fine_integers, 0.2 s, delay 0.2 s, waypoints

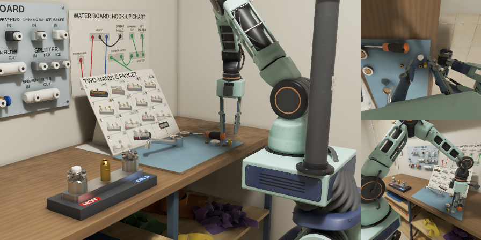R 386 -299 74, 0 0 -100, -96 -27 0, 36. Base. Camera -403 1182 467, 55 -81 -21, -82 -57 1
38558,-29948,7370,24999,-19026,-46,3647,0,0,0

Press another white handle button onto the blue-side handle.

38749,-29900,4411,24989,-19014,-19,3648,64,50,2
